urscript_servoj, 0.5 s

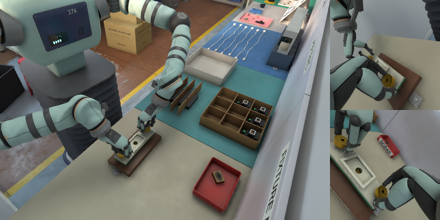R joints 49 46 -59 113 54 -83 82, 477 -111 68, 0 -1 -100, 96 27 0, 20, tips 12 16 104, 13 62 105, 5 36 61. L joints 73 41 -81 88 118 -53 -33, 458 27 68, 0 1 -100, 10 100 1, 20, tips 13 -17 104, 13 -62 105, 5 -36 59. Torso joints 275. Base. Camera 817 -309 657, -45 55 -71, 75 66 3
servoj([0.8588, 0.8080, -1.0251, 1.9650, 0.9391, -1.4571, 1.4380]) # right
rq_move(191) # right
set_thumb([0.012, 0.016, 0.104]) # right
set_index([0.013, 0.062, 0.105]) # right
set_middle([0.005, 0.036, 0.061]) # right
servoj([1.2806, 0.7176, -1.4156, 1.5362, 2.0682, -0.9173, -0.5724]) # left
rq_move(193) # left
set_thumb([0.013, -0.017, 0.104]) # left
set_index([0.013, -0.062, 0.105]) # left
set_middle([0.005, -0.036, 0.059]) # left
set_torso([0.275])
set_base([0.000, 0.000, 0.0000])

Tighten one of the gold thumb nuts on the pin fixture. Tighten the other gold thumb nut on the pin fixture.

servoj([1.0037, 0.9324, -1.1413, 1.7456, 1.5951, -0.9027, 0.0165]) # right
rq_move(189) # right
set_index([0.013, 0.063, 0.105]) # right
set_middle([0.005, 0.037, 0.062]) # right
servoj([1.2293, 0.7741, -1.4370, 1.8620, 1.0499, -0.9432, 1.0244]) # left
rq_move(189) # left
set_middle([0.005, -0.036, 0.061]) # left
set_base([0.000, 0.000, 0.0001])
